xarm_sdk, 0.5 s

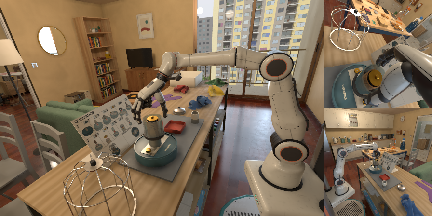R 668 -53 1057, -1 -1 -100, 89 46 -1, 116, tips 21 -2 177, 34 134 178, 9 136 178, -14 57 94, -30 55 84. Camera 456 656 1426, 20 -89 -40, -98 -18 -8
arm.set_servo_cartesian([667.9, -53.2, 1057.1, -179.4, 0.2, 117.1])
arm.set_gripper_position(721)
arm.move_thumb(21.2, -2.3, 176.9)
arm.move_index(33.8, 133.7, 178.0)
arm.move_middle(8.6, 135.5, 178.4)
arm.move_ring(-14.0, 57.0, 93.8)
arm.move_little(-30.0, 55.5, 84.4)

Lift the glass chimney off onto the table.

arm.set_servo_cartesian([667.8, -53.5, 1037.1, -179.5, 0.3, 117.1])
arm.set_gripper_position(628)
arm.move_thumb(21.3, 4.1, 177.0)
arm.move_index(33.8, 123.4, 178.0)
arm.move_middle(8.5, 127.4, 178.4)
arm.move_ring(-14.1, 57.0, 93.7)
arm.move_little(-30.2, 55.6, 83.5)
